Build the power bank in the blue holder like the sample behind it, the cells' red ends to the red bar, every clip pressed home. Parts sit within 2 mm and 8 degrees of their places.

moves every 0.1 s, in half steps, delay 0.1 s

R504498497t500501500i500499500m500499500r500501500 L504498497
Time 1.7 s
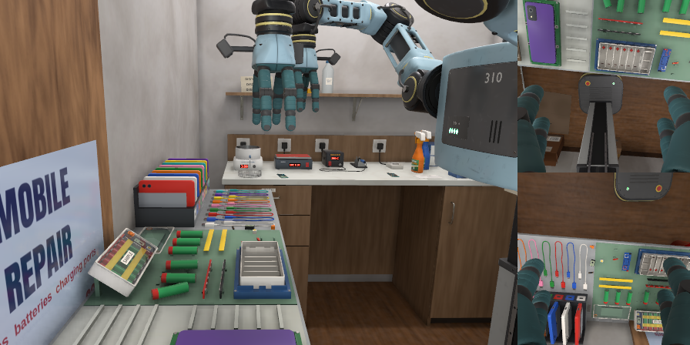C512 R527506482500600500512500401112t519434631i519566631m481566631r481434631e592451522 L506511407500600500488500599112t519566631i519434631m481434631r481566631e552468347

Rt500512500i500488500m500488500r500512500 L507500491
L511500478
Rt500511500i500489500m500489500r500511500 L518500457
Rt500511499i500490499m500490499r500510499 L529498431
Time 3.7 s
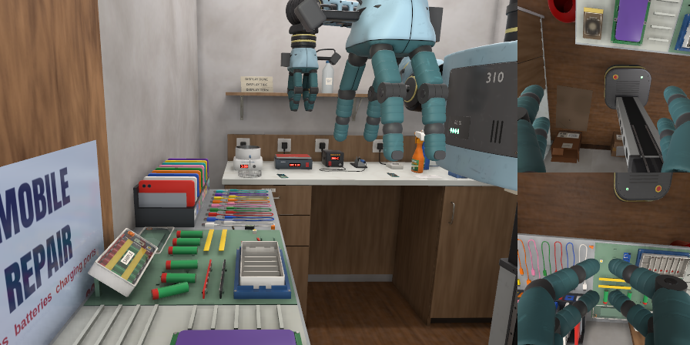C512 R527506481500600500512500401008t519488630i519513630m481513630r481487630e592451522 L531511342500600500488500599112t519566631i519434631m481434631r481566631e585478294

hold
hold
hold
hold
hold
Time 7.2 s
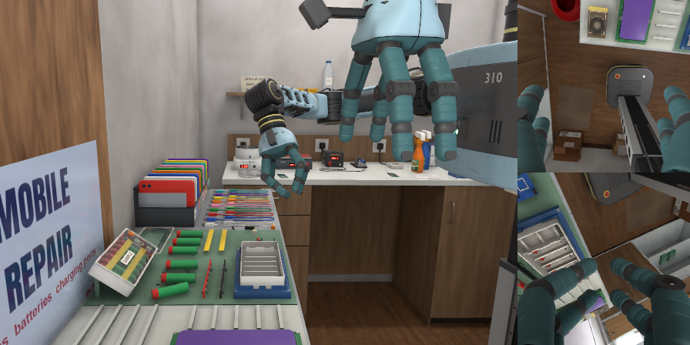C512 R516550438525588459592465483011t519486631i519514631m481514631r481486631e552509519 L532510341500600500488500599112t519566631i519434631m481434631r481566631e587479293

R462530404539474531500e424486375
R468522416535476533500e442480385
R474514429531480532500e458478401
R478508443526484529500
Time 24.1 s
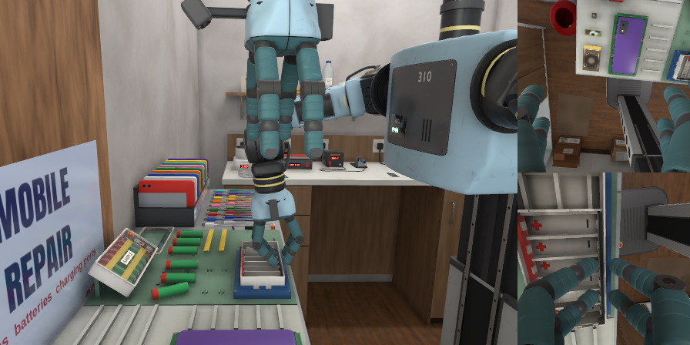C512 R511577420515599501599485502010t519487631i519513631m481513631r481487631e511514495 L505511342500600500488500599112t519566631i519434631m481434631r481566631e561479295

hold
R500488502500498500500t500492500i500508500m500508500r500492500
R496480501498492500500
R485478496498480500500
R475486491496468501500
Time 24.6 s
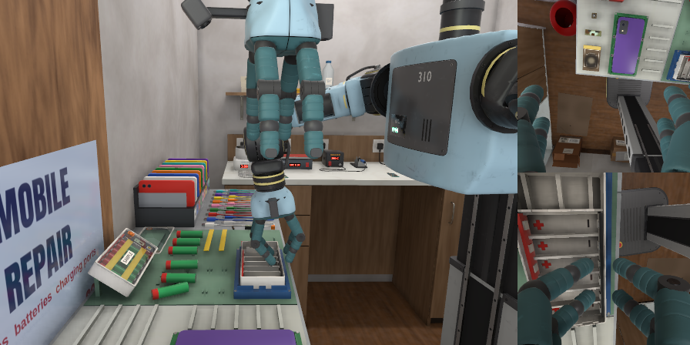C512 R511575420515599501599485503021t519481631i519518631m481518631r481481631e510514495 L505511342500600500488500599112t519566631i519434631m481434631r481566631e561478295

R464494487496458503500
R460498485496454503500
R460498485496452503500
R462498485496452503500
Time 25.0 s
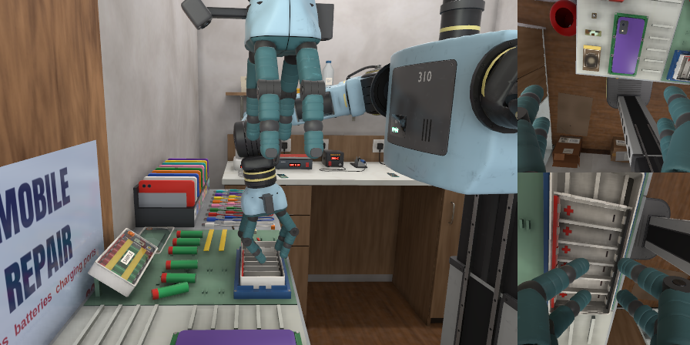C512 R505574418514599503595486527026t519479631i519521631m481521631r481478631e509512491 L505511342500600500488500599112t519566631i519434631m481434631r481566631e561478295

R462498487495450505500
R462498487495450505500
R460500487494452503500
R460500487496452503500
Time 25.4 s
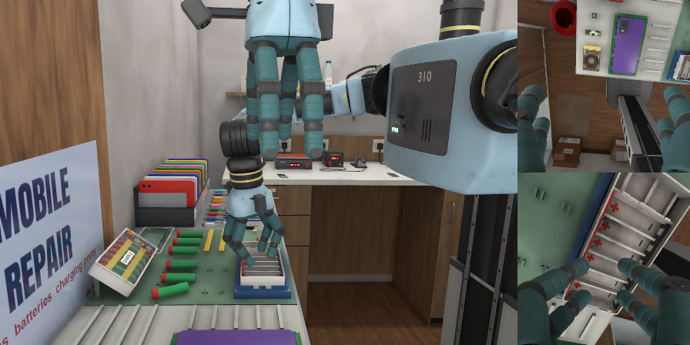C512 R499574415512599504586488550026t519479631i519521631m481521631r481478631e508511488 L505511342500600500488500599112t519566631i519434631m481434631r481566631e561478295

R460500487496452503500
R460498487497452505500
R460498487495452505500
R462498487494450503500
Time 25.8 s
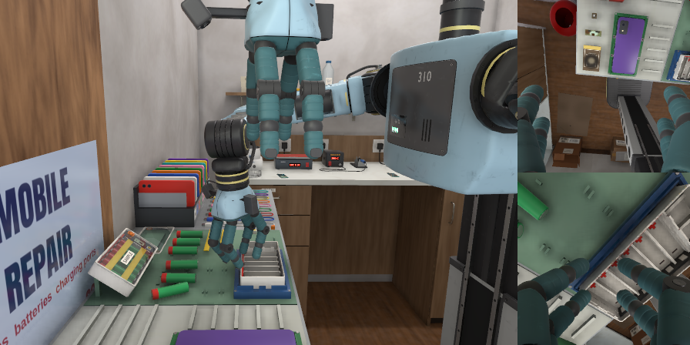C512 R492574413510599505569489572026t519479631i519521631m481521631r481478631e507510484 L505511342500600500488500599112t519566631i519434631m481434631r481566631e561478295

R462500487494450503500
R462500487496452503500
R460500487497452505500
R460498487497452505500
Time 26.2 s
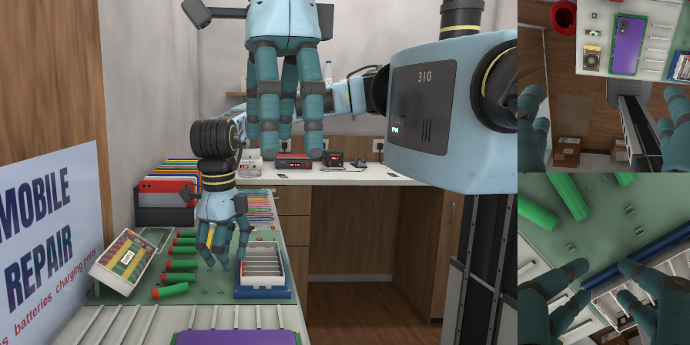C512 R485574411507600505546492589026t519479631i519521631m481521631r481478631e506510480 L505511342500600500488500599112t519566631i519434631m481434631r481566631e561478295

R460498487494450503500
R462498487494452503500
R462498487494452503500
R460498487495452505500
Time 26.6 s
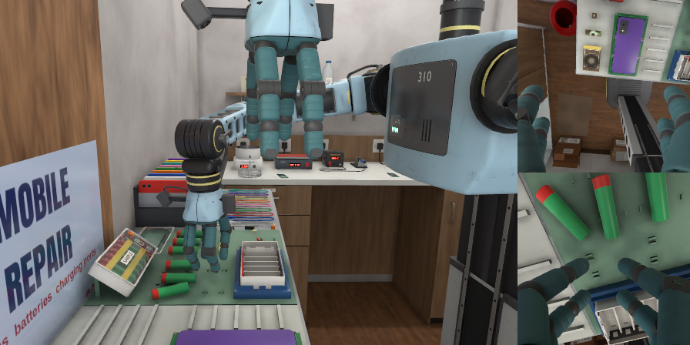C512 R478574408505600504519495598026t519479631i519521631m481521631r481478631e506509476 L505511342500600500488500599112t519566631i519434631m481434631r481566631e561478295

R460498487497450505500
R460500487496450503500
R462500487496450503500
R462500487494452503500
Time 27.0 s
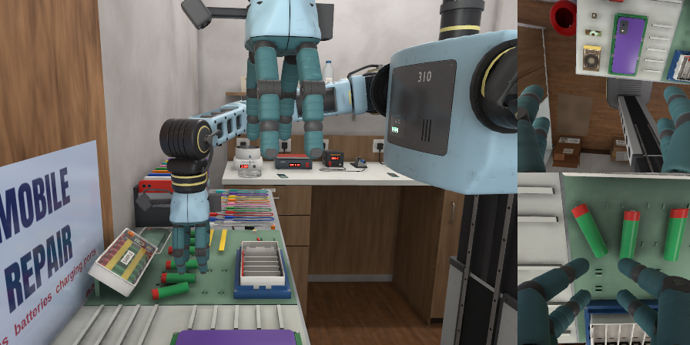C512 R470574405502600503488497599026t519479631i519521631m481521631r481478631e506508470 L505511342500600500488500599112t519566631i519434631m481434631r481566631e561478295

R462500489495452505500
R462504489495454505500
R471512492496464503500
R481518495498476502500
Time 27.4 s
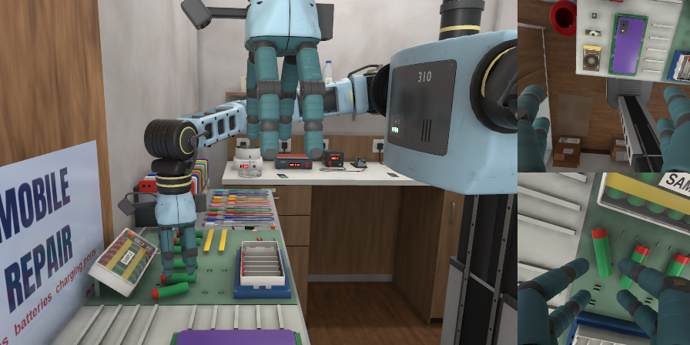C512 R463574403500600501461500592026t519479631i519521631m481521631r481478631e506508465 L505511342500600500488500599112t519566631i519434631m481434631r481566631e561478295

R492516499
R498508502498494502500
hold
hold
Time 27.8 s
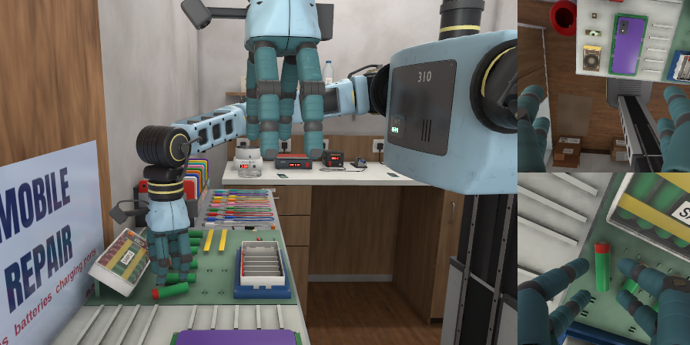C512 R461577402500600500454500589026t519479631i519521631m481521631r481478631e506509464 L505511342500600500488500599112t519566631i519434631m481434631r481566631e561478295

R502500502500500500500
hold
hold
hold
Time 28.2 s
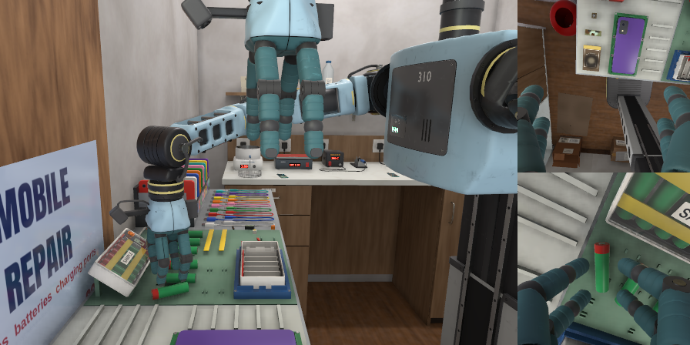C512 R461577403500600500454500589026t519479631i519521631m481521631r481478631e506509464 L505511342500600500488500599112t519566631i519434631m481434631r481566631e561478295

R502506502
R502514502
R504526501
R504536499
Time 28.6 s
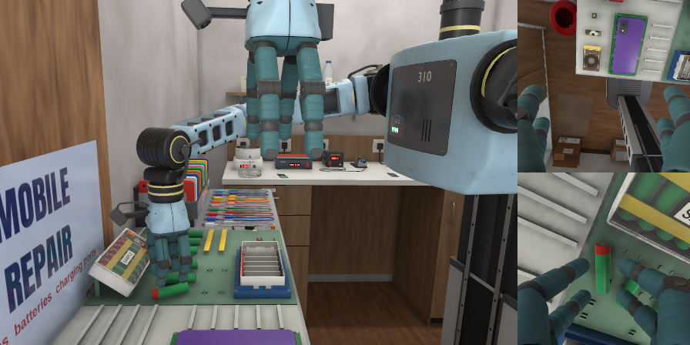C512 R461578402500600500454500589026t519479631i519521631m481521631r481478631e506510464 L505511342500600500488500599112t519566631i519434631m481434631r481566631e561478295

R504534499
R502526502
R502514502
R503506504
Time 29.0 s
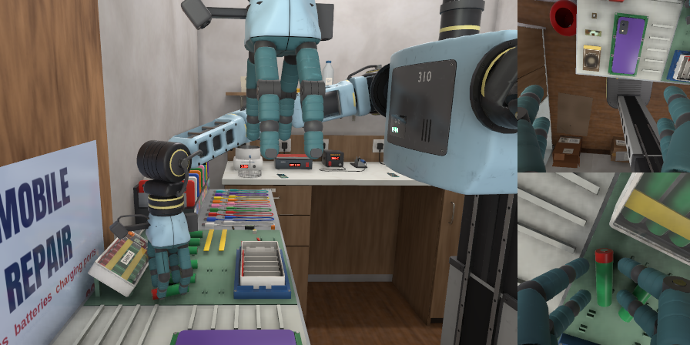C512 R461583402500600500454500589026t519479631i519521631m481521631r481478631e507512462 L505511342500600500488500599112t519566631i519434631m481434631r481566631e561478295

hold
hold
Rt500504500i500495500m500496500r500505500
hold
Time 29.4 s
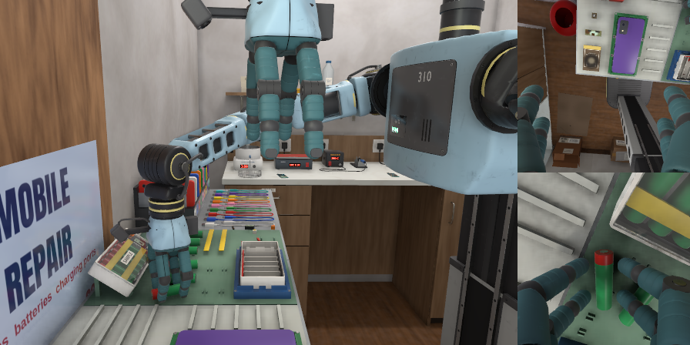C512 R461584402500600500454500589026t519479631i519521631m481521631r481479631e507513462 L505511342500600500488500599112t519566631i519434631m481434631r481566631e561478295

Rt500504500i500495500m500496500r500505500
Rt500504500i500495500m500496500r500505500
Rt500504500i500495500m500496500r500505500
Rt500504500i500495500m500496500r500505500
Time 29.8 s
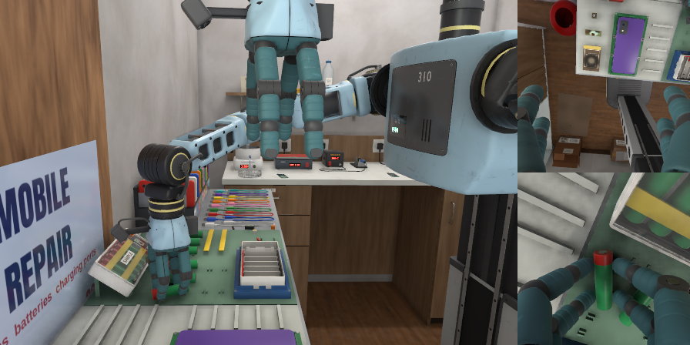C512 R461584402500600500454500589014t519484631i519515631m481516631r481485632e507513462 L505511342500600500488500599112t519566631i519434631m481434631r481566631e561478295

Rt499500500i500498499m500499500r500502499
Rt500504499i500492497m500493498r500508497
Rt500508497i500486494m500487495r500514494
Rt500511496i500483493m500484493r500517493
Ri500484493r500516493
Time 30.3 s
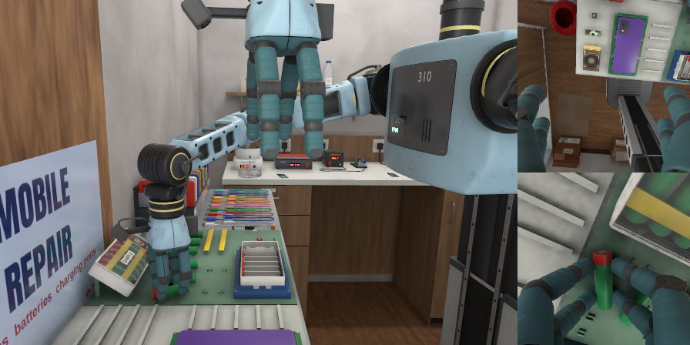C512 R461584402500600500454500589011t519486631i519513631m481514631r481486631e507513462 L505511342500600500488500599112t519566631i519434631m481434631r481566631e561478295

Rt500509496
hold
hold
R502488502
R505472503498502500500
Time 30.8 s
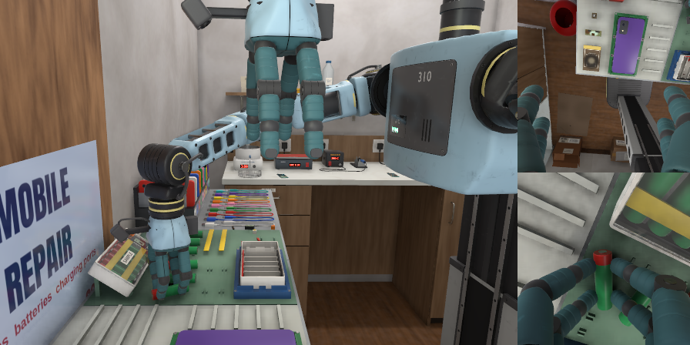C512 R461584402500600500454500589011t519486630i519513631m481514631r481487631e507513462 L505511342500600500488500599112t519566631i519434631m481434631r481566631e561478295

R519446505494506499500
R540430509488512498500
R564436513480518499500
R587456518471526498500
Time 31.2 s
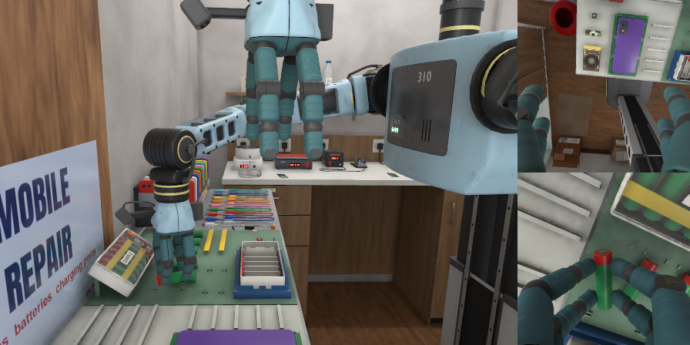C512 R466575402500600494459505591011t519486630i519513631m481514631r481487631e506509471 L505511342500600500488500599112t519566631i519434631m481434631r481566631e561478295

R604476520467530496500
R612488521465532495500
R614496520465532495500
R614498518465532495500
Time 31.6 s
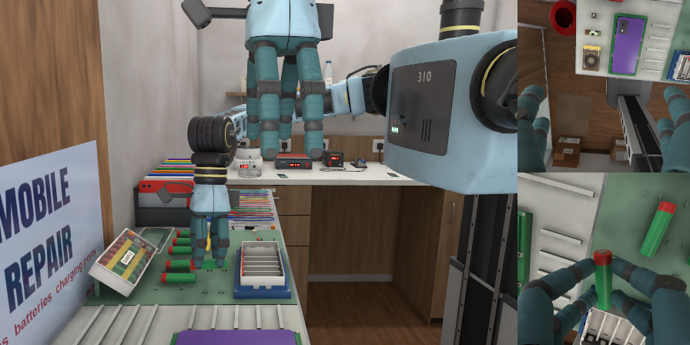C512 R481572405498598478473520594011t519486630i519513631m481514631r481487631e507510486 L505511342500600500488500599112t519566631i519434631m481434631r481566631e561479295

R612500519465532495500
R605502518465530495500
R581512513473522496500
R554518509483514496500
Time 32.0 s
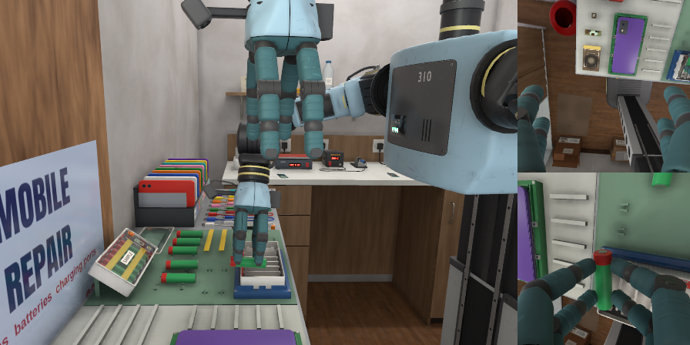C512 R498572407493592460490539592011t519486630i519513631m481514631r481487631e514514502 L505511342500600500488500599112t519566631i519434631m481434631r481566631e561479295

R527518502
hold
hold
R502500502
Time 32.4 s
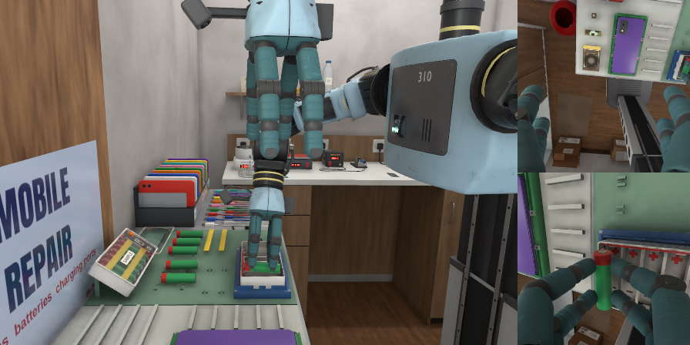C512 R503575407493590456494544590011t519486630i519513631m481514631r481487631e517517507 L505511342500600500488500599112t519566631i519434631m481434631r481566631e560478295

hold
hold
R502504502
R502508502
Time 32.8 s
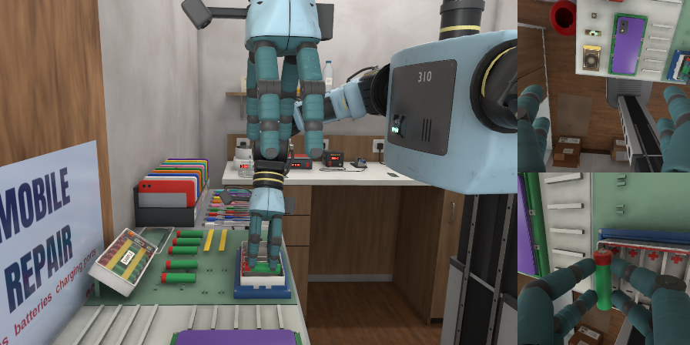C512 R503575407493590456494544590011t519486630i519513631m481514631r481487631e517517507 L505511343500600500488500599112t519566631i519434631m481434631r481566631e561478295

R502512502500502498500
R502510502
R504508501
R506504501
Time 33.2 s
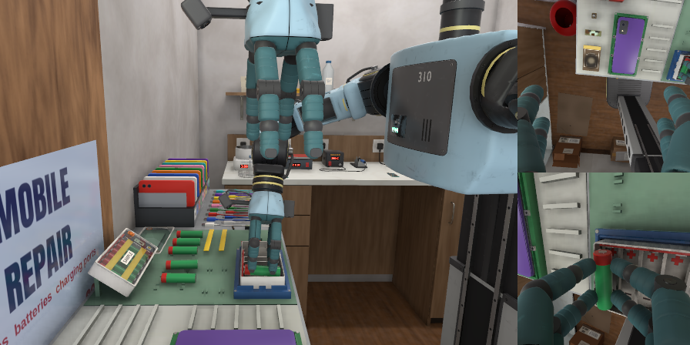C512 R503577407494590456496544590011t519486630i519513631m481514631r481487631e517518507 L505511342500600500488500599112t519566631i519434631m481434631r481566631e561478295

R504502501500502498500
R502500500499500494500
R498500500499500490500
R498500500500500488500
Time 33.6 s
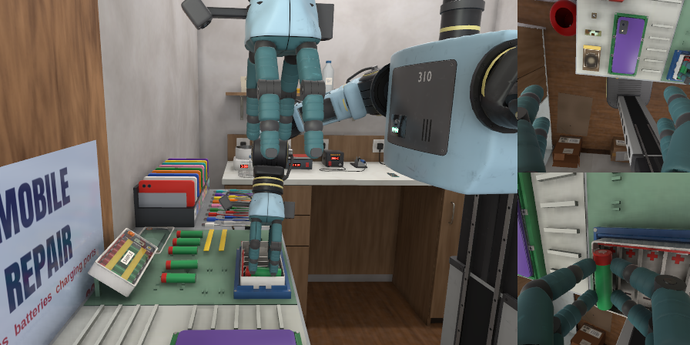C512 R503577407495590456497544590011t519486630i519513631m481514631r481487631e517519507 L505511342500600500488500599112t519566631i519434631m481434631r481566631e561478295

hold
Rt500507497i500488495m500489495r500512495
Rt500502500i500496499m500496499r500504499
Rt500499500i500501500m500501500r500499500
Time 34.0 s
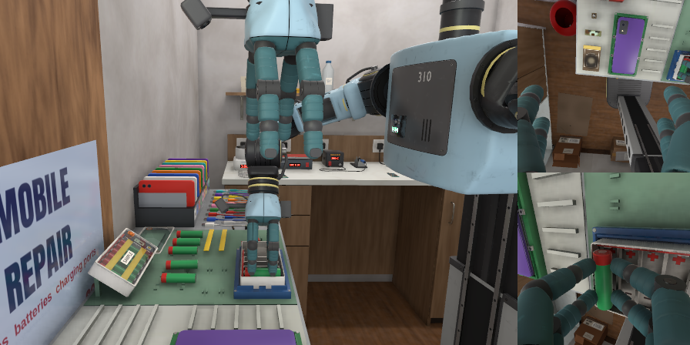C512 R503577407499590456499544590012t519486630i519514631m481515631r481487631e517519506 L505511342500600500488500599112t519566631i519434631m481434631r481566631e561478295

Rt500497500i500503500m500503500r500497500
hold
Rt500499500i500503500r500497500
Rt500499500
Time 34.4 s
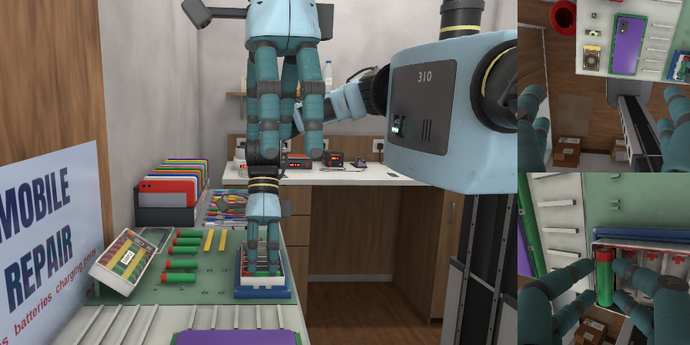C512 R503577407499590456499544590017t519483630i519517631m481517631r481484631e517519506 L505511342500600500488500599112t519566631i519434631m481434631r481566631e561478295

Rr500498500
Ri500501500
hold
Rt500499501
hold
Rm500501500
R502498502t500505500i500495500m500496500r500505500
R502496502504498499500t500506500
R502494502512498498500t500506500i500495500r500505500
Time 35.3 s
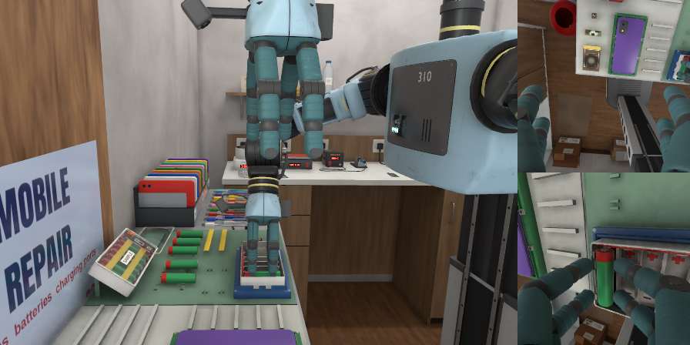C512 R503577407499590456499544590016t519484631i519516631m481517631r481484631e517519506 L505511342500600500488500599112t519566631i519434631m481434631r481566631e561478295

R502490502518496498500t500506500i500495500m500496501r500505500
R502490502520496499500t500506500i500495500m500496501r500505500
R502490502518496499500t500506500i500495500m500495500r500505500e480482471
R502496502512498500500t500506500i500495500m500494500r500505500
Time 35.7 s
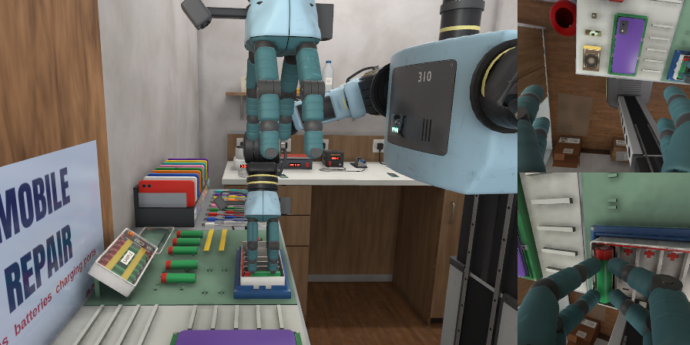C512 R503576408501594465498535594003t519491631i519511631m481512632r481489631e515517503 L505511342500600500488500599112t519566631i519434631m481434631r481566631e560478295

R502504502i500495500m500494500r500505500
R502512502502500500500i500495500m500495500r500505500
R502518502t500504498i500494498m500496498r500505498
R502524502t500507497i500492496m500493496r500507496
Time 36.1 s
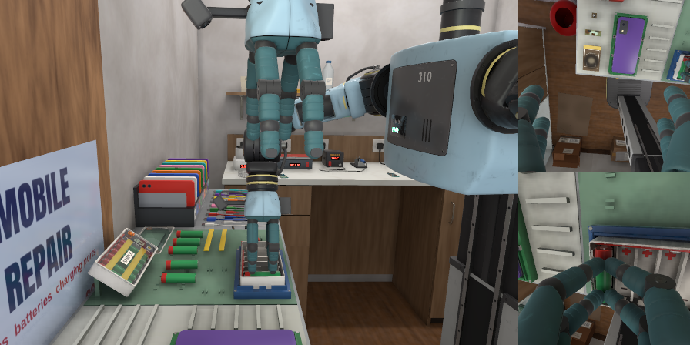C512 R503577408501595468497532595000t519494632i519507632m481507632r481493632e513516500 L505510342500600500488500599112t519566631i519434631m481434631r481566631e561479295

R502526502t500508496i500492495r500508495
R502522502r500508496
R501520504m500493497
hold
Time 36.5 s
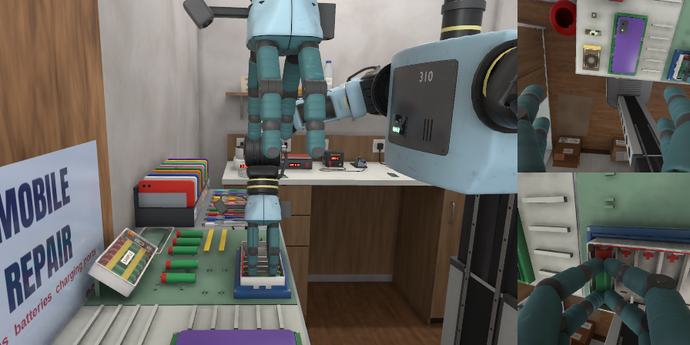C512 R503578407501595468497532595000t519494631i519507631m481507631r481494630e513517500 L506510343500600500488500599112t519566631i519434631m481434631r481566631e560479295

hold
R500504502t500507497i500492497
R496490503504500497500t500502498i500498498m500498498r500502498
R477472505508502499500t500492499i500507500m500508500r500492500
R449458509514502500500t500486500i500514501m500514501r500485501
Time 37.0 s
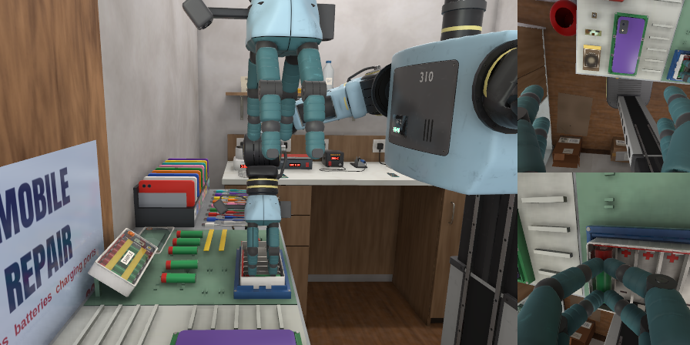C512 R503578408501595468497532595000t519494631i519507631m481506630r481494630e513517500 L505511342500600500488500599112t519566631i519434631m481434631r481566631e560479295

R415460514520502501500t500486501i500514501m500514501r500486501
R387476518527502502500
R369490518531504502500
R363496519533504502500
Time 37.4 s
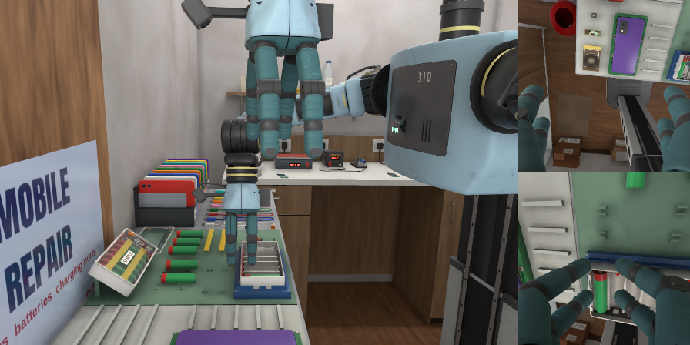C512 R491573410501598478498522598024t519480631i519520631m481520631r481480631e510512495 L505510343500600500488500599112t519566631i519434631m481434631r481566631e560479295

R369502518531504502500
R383508518527504502500
R421520513519502503500
R457528510
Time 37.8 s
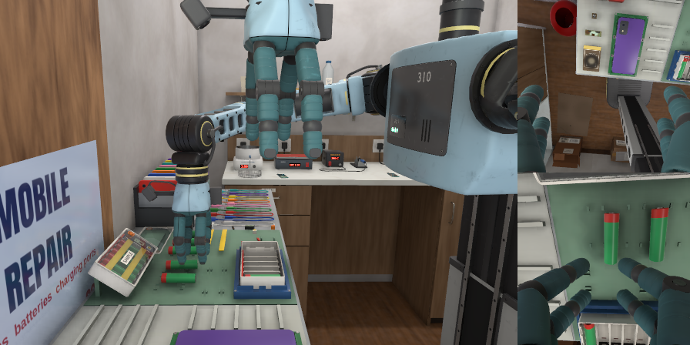C512 R469573413502600495500505600026t519479631i519522631m481522631r481479631e506509482 L505511342500600500488500599112t519566631i519434631m481434631r481566631e561479295

R485524506505500503500
hold
hold
hold
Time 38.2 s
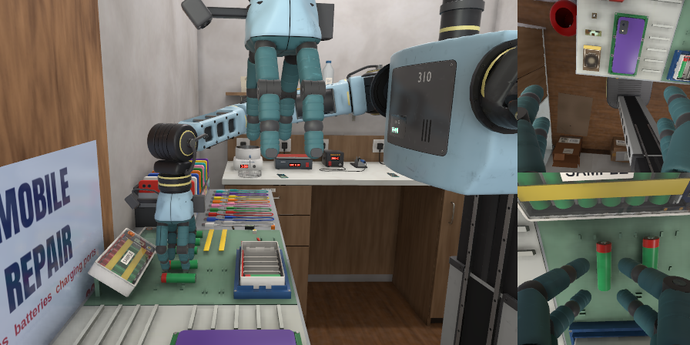C512 R463577414501600500500500600026t519479631i519522631m481522631r481479631e506510477 L505511342500600500488500599112t519566631i519434631m481434631r481566631e561479295

hold
R502506502
R502516502
R502528502
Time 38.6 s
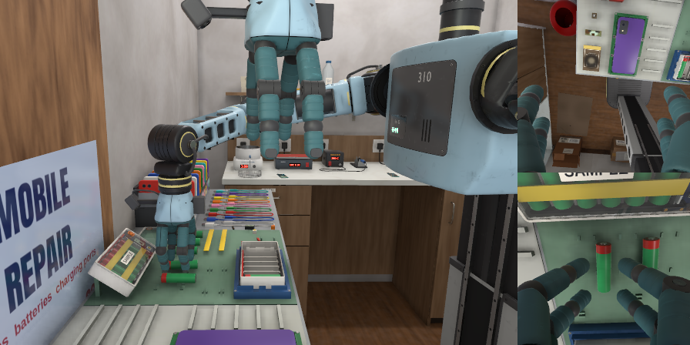C512 R463578414500600500501500600026t519479631i519522631m481522631r481479631e506510477 L505511342500600500488500599112t519566631i519434631m481434631r481566631e561479295

R502536502
R502534502
R503528504
R502516502
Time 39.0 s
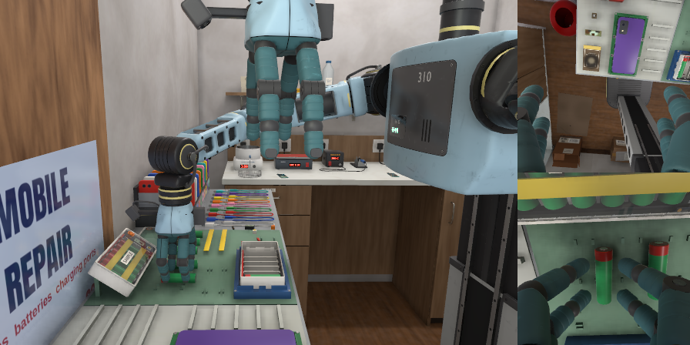C512 R463583414501600500501500600026t519479631i519522631m481522631r481479631e506513476 L505511342500600500488500599112t519566631i519434631m481434631r481566631e561479295

hold
hold
hold
Rt500506500i500495500m500495500r500505500
hold
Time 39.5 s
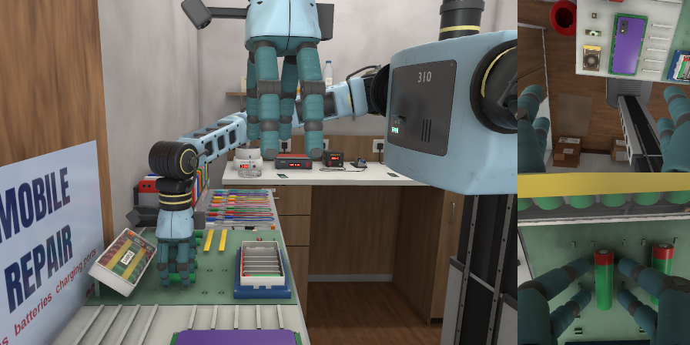C512 R463584414500600500501500600026t519479631i519522631m481522631r481479631e507513475 L505511342500600500488500599112t519566631i519434631m481434631r481566631e561479295

Rt500506500i500495500m500495500r500505500
Rt500506500i500495500m500495500r500505500
Rt500506500i500495500m500495500r500505500
Rt500501500i500499500m500495500r500505500
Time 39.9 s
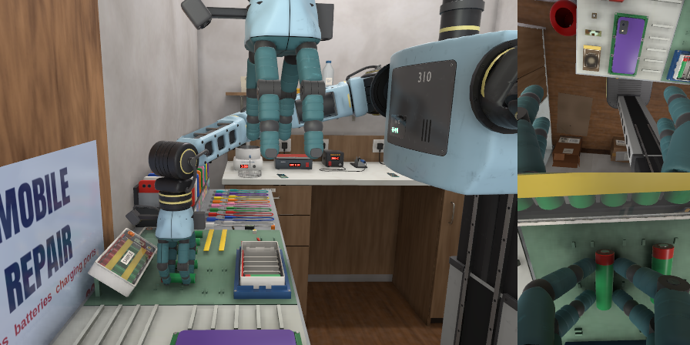C512 R463584414500600500501500600015t519486632i519517632m481516631r481484631e507513475 L505511342500600500488500599112t519566631i519434631m481434631r481566631e561479295

Rt500504498i500494498m500495498r500504498
Rt500508496i500487495m500489495r500510496
Rt500512494i500482492m500483492r500515492
Rt500511495i500482492r500516493
hold
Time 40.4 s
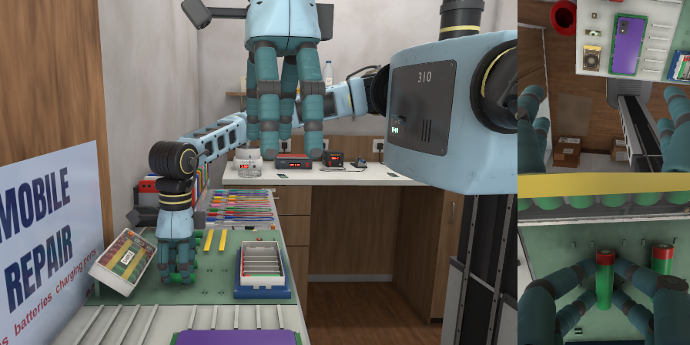C512 R463584414500600500501500600012t519487631i519516631m481514631r481486631e507513475 L505511342500600500488500599112t519566631i519434631m481434631r481566631e561479295

Rr500515494
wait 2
R503486504
R506470503
R523444503494500503500
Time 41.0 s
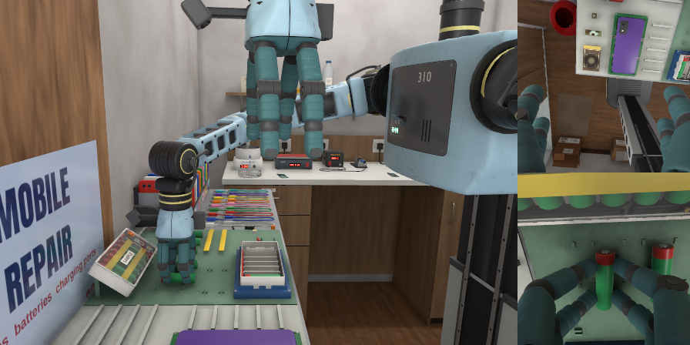C512 R463584414500600500501500600012t519488631i519516631m481514631r481486631e507513475 L505511342500600500488500599112t519566631i519434631m481434631r481566631e561479295

R545428502488498504500
R579436501480496505500
R611456503473496506500
R635480501466496505500
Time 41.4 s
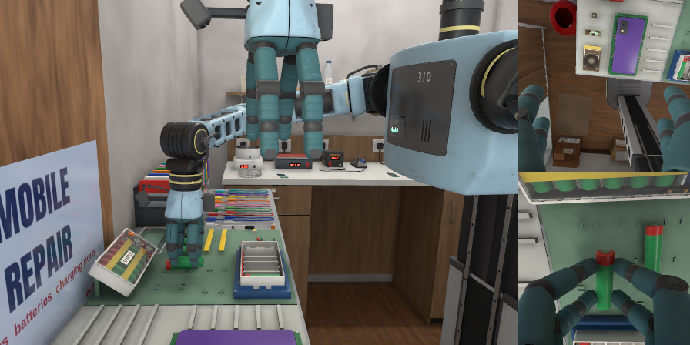C512 R468574414498600495500505600012t519488631i519516631m481514631r481486631e507509484 L505511342500600500488500599112t519566631i519434631m481434631r481566631e561479295

R644492502464496505500
R641498500466494505500
R629502500468494504500e536514570
R595512499476496501500
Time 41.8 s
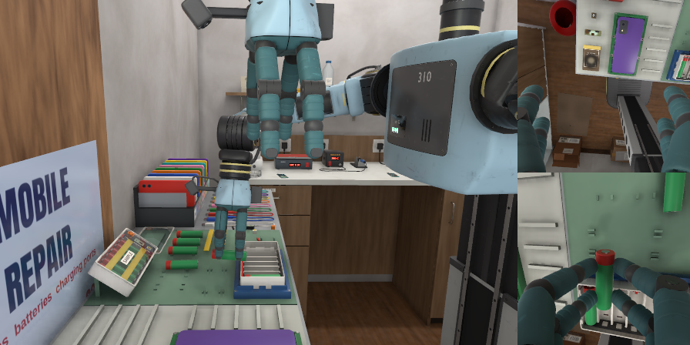C512 R490572413494597476496524597012t519488631i519516631m481514631r481486631e512512500 L505511343500600500488500599112t519566631i519434631m481434631r481566631e561479295

R561520500
R528518500
R512512500498498498500
hold
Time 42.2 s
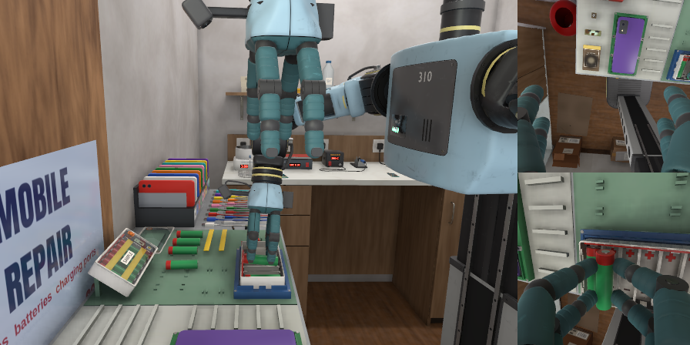C512 R503574413493594466495534594012t519488631i519516631m481514631r481486631e516514507 L505511343500600500488500599112t519566631i519434631m481434631r481566631e560479295

hold
hold
R502504502
R502510500500498502500
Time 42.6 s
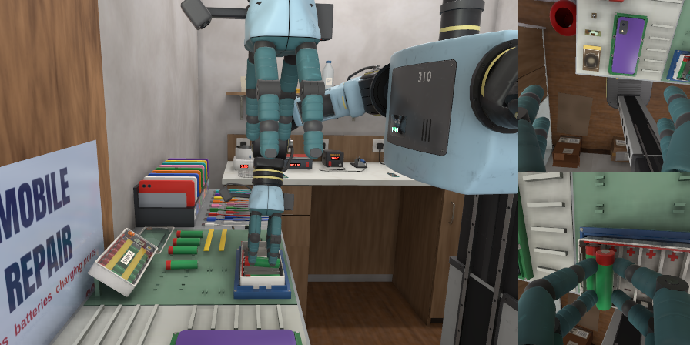C512 R503575412494594466494534594012t519488631i519516631m481514631r481486631e516514507 L505511342500600500488500599112t519566631i519434631m481434631r481566631e561479295

R502514500500496502500
R502514500500494502500
R504510501
R506506501
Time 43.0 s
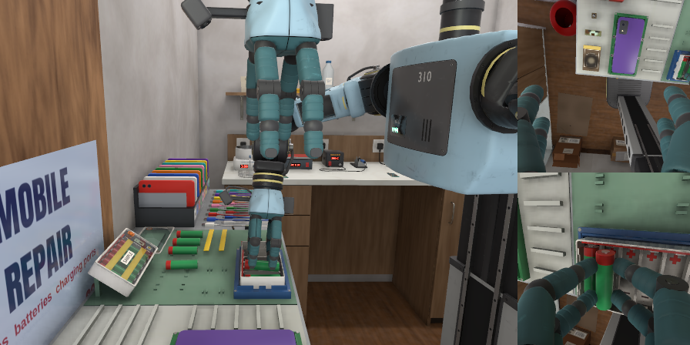C512 R503577412493594466492534594012t519488631i519516631m481514631r481486631e516515506 L505511342500600500488500599112t519566631i519434631m481434631r481566631e561479295

R504502501500500498500
R502502500499500494500
R500502500501500490500
R500502500500500488500
